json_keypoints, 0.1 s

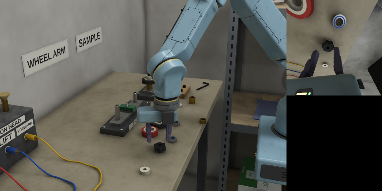R 422 322 894, 0 0 -100, -93 -37 -1, 41. Camera 190 1119 1337, 33 -87 -36, -94 -34 -3
{"arm": {"points": [421.6, 321.9, 1013.8, 450.7, 333.7, 894.0, 393.6, 310.9, 893.7]}}

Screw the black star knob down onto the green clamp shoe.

{"arm": {"points": [421.8, 323.0, 1000.8, 450.8, 334.6, 881.0, 393.7, 312.0, 880.7]}}
